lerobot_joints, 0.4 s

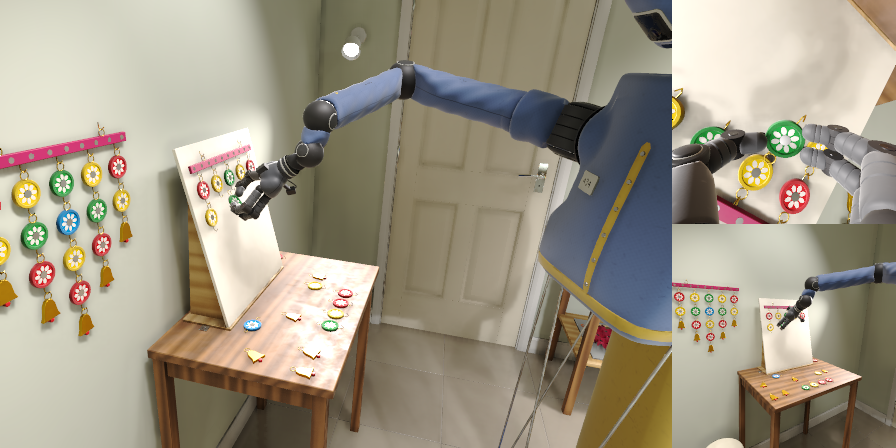R joints 106 52 -114 108 -57 -43 31, 943 -394 330, 76 -24 -61, -7 90 -44, 39, tips 0 -31 159, 15 30 160, -15 30 160. Torso joints 761. Base. Camera 770 806 720, -9 -93 -35, -100 7 6
{"j1.pos": 106.4, "j2.pos": 51.8, "j3.pos": -114.0, "j4.pos": 107.7, "j5.pos": -57.0, "j6.pos": -43.4, "j7.pos": 31.4, "grip.pos": 25, "thumb_x.pos": 0.0, "thumb_y.pos": -31.0, "thumb_z.pos": 158.9, "index_x.pos": 15.2, "index_y.pos": 30.2, "index_z.pos": 160.1, "middle_x.pos": -15.2, "middle_y.pos": 30.3, "middle_z.pos": 160.1, "t1.pos": 761.5, "forward.pos": 0.0, "left.pos": 0.0, "turn_left.pos": 0.0}

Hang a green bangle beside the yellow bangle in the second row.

{"j1.pos": 106.2, "j2.pos": 52.0, "j3.pos": -114.1, "j4.pos": 107.6, "j5.pos": -55.8, "j6.pos": -43.9, "j7.pos": 30.5, "grip.pos": 16, "thumb_x.pos": 0.0, "thumb_y.pos": -21.5, "thumb_z.pos": 154.9, "index_x.pos": 15.2, "index_y.pos": 22.7, "index_z.pos": 157.2, "middle_x.pos": -15.2, "middle_y.pos": 23.3, "middle_z.pos": 157.2, "t1.pos": 761.4, "forward.pos": 0.0, "left.pos": 0.1, "turn_left.pos": 0.0}
